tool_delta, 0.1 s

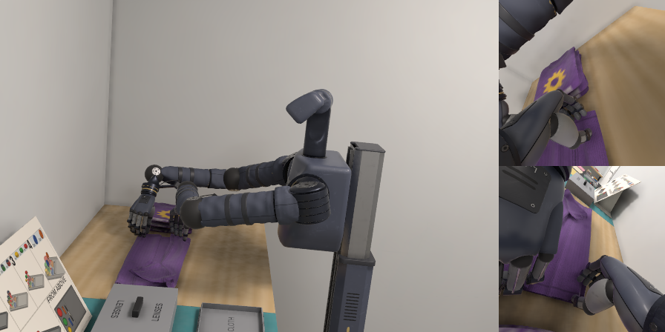R -316 710 1985, 0 100 0, -20 0 -98, 27, tips 15 26 125, 21 67 126, 4 68 125, -12 68 122, -27 70 109. L -173 710 1988, 0 100 0, 22 0 -98, 25, tips 15 -27 125, 21 -67 125, 4 -67 125, -13 -68 121, -27 -70 109. Base. Camera 1536, 2 21 98, 100 -9 0

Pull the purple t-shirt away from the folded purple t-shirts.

R500501502t500500500m500499500r500500500l500500500 L500500501500500500499t500500500i500500500m500500500r500500500l500500500 B500500500
